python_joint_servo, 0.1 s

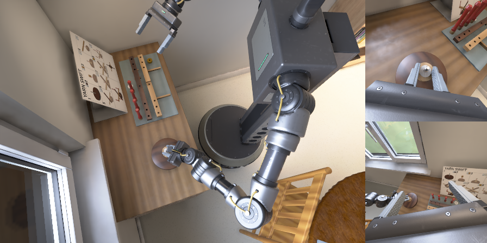R joints 115 22 -87 115 -56 -17 -39, 557 25 518, 58 58 -57, 71 -71 0, 110. L joints 36 66 -73 114 -14 -29 -106, 497 326 86, 62 -31 -72, -44 -90 0, 30. Torso joints 794. Base. Camera 434 588 1142, -1 -37 -93, -100 -3 2
right.servo_j([2.013, 0.386, -1.522, 2.003, -0.983, -0.293, -0.678])
right.gripper.move(0.110)
left.servo_j([0.625, 1.152, -1.278, 1.983, -0.243, -0.505, -1.850])
left.gripper.move(0.030)
torso.move(0.794)
base.move(0.000, 0.000, 0.000)

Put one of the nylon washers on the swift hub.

right.servo_j([2.012, 0.384, -1.522, 1.999, -0.983, -0.292, -0.681])
left.servo_j([0.632, 1.149, -1.278, 1.978, -0.259, -0.506, -1.841])
left.gripper.move(0.041)
